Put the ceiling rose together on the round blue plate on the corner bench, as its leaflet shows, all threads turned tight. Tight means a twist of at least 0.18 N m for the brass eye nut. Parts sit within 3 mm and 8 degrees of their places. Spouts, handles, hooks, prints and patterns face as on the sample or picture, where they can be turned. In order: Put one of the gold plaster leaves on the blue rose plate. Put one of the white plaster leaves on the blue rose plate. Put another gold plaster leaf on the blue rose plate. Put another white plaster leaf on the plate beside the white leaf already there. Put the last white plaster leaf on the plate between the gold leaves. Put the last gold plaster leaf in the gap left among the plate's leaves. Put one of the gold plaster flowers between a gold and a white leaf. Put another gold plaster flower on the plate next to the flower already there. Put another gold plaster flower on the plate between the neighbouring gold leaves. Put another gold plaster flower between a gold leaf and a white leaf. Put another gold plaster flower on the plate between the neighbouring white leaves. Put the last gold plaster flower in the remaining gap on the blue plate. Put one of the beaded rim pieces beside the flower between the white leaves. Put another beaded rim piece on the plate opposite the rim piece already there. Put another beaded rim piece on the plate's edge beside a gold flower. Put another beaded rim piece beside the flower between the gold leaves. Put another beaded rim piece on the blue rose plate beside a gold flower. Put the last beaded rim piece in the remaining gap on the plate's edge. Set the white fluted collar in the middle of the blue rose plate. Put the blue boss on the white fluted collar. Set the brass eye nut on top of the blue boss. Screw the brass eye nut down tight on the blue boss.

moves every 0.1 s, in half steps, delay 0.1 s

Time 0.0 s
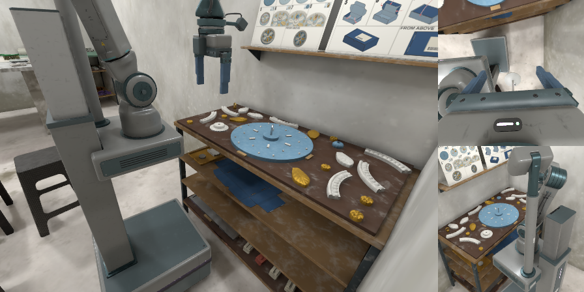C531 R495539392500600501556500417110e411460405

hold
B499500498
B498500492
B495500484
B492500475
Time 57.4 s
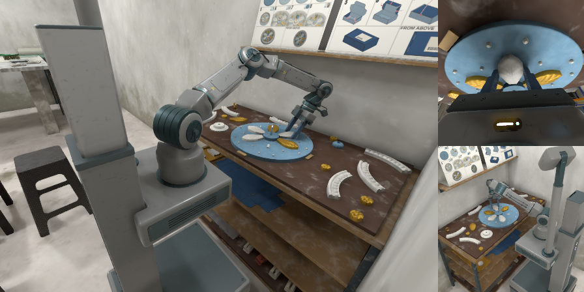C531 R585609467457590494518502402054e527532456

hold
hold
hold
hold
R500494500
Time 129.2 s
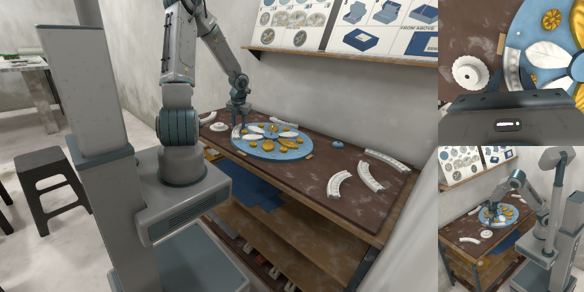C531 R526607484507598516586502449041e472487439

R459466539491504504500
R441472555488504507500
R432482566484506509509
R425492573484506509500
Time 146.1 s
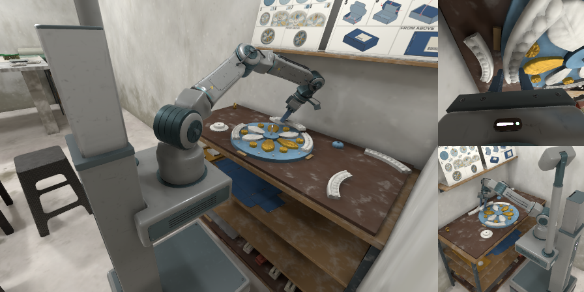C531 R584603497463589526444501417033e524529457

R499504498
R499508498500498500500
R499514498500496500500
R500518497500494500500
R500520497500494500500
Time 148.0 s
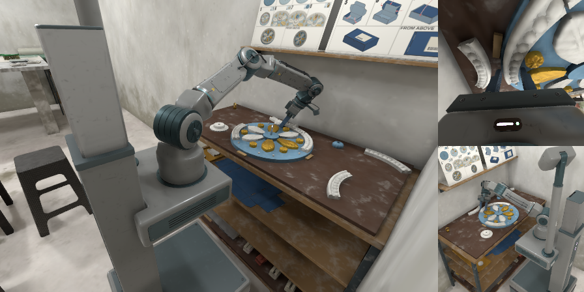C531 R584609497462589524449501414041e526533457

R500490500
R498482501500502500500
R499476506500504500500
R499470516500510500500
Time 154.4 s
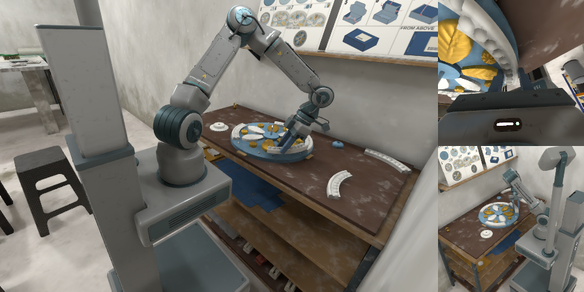C531 R561604421456590500500500400033e517502441

hold
R498502501
R498506501500502500500
R500514500
R500520500500502500500
R500520500500504500500
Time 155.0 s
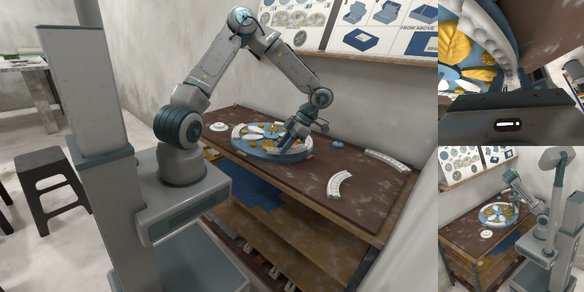C531 R561605421456590501499500400033e517503441

R498518501
R500516500502502499500
R500510500
hold
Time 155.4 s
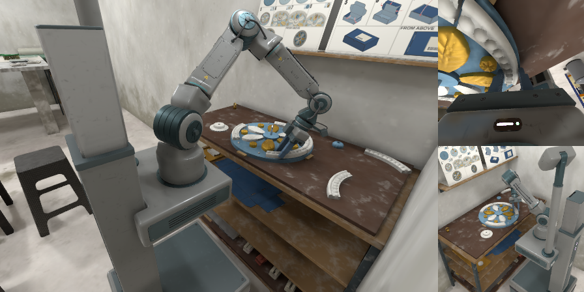C531 R561609422456590502497501400033e519505442

hold
R500504500499500498510
R500504500499500498508
hold
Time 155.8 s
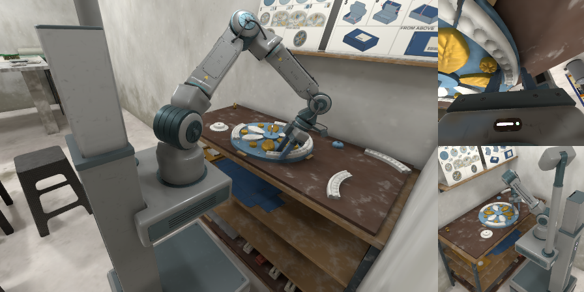C531 R561610422457590502497500400041e519505442

hold
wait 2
R500496500
R502490499
R505480496
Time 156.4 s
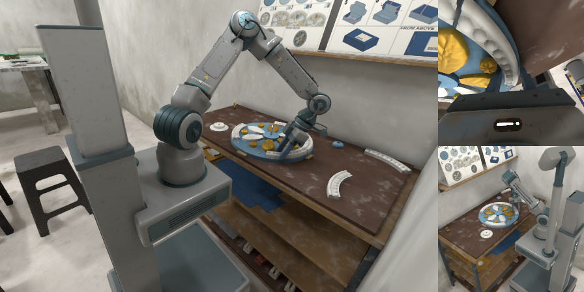C531 R561610422457590502497500400041e519505442

R510472493500496500500
R527468482501490502500e507498492
R545466470501482502500
R567472459500474500500
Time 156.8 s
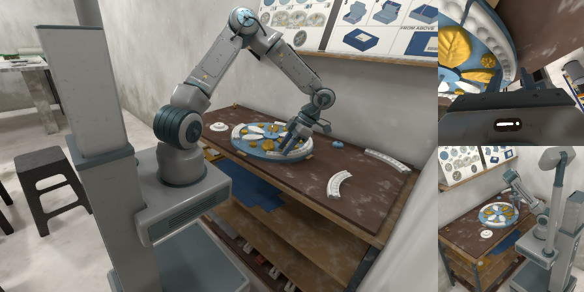C531 R564604420457590500500500400041e519503440

R580480449500470500509
R588492443500468500500e560536480
R592500443500466500500e563542477
R592504443500466500500e564546472
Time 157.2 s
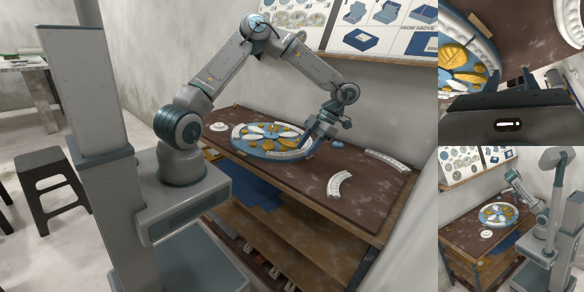C531 R580600409458590491521501402050e529508436

R589508442500468500500e560546467
R581512448500470500500e553544467
R570514457499474498500e545540470
R550514470500480497500e533532480
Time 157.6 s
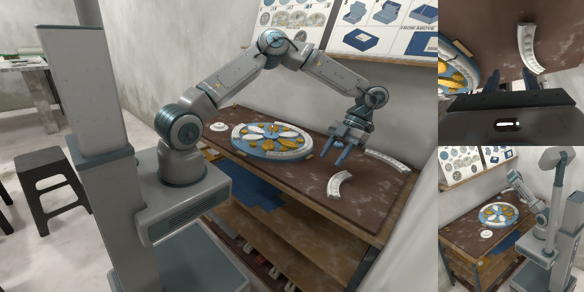C531 R600601397461590481544501410050e543518429

R530512480502488499500e519520488
R513506490500494500500e510510493
hold
R500500500
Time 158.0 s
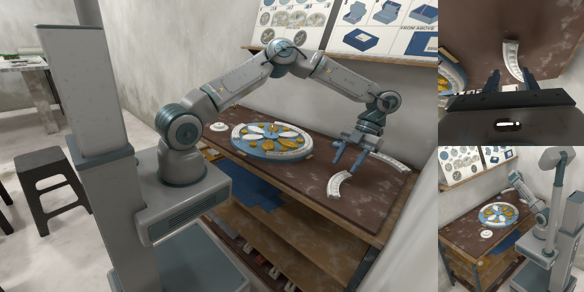C531 R607603392463590478553501415050e548524425

hold
hold
R500504500
R500510500
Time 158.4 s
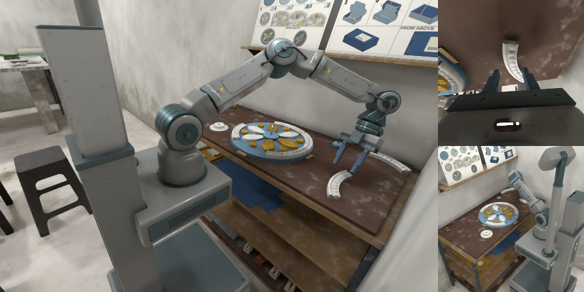C531 R607603392464590477554501416050e548524425

R500522500
R500530500
R500534500
R500532500
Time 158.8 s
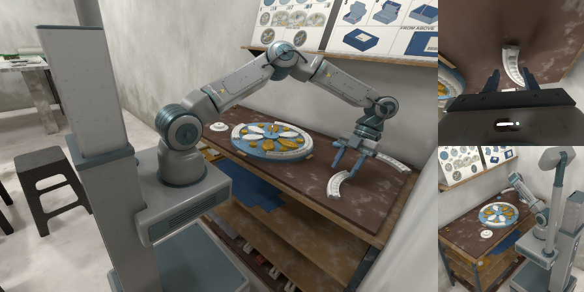C531 R607609392463590477554501416050e549525425

R500524500
R500516500
hold
hold
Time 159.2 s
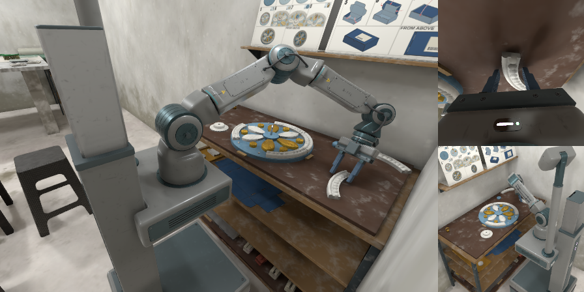C531 R607613392463590477553501415050e550528426

R501500502500498500477
hold
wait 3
R498500501500500500490
hold
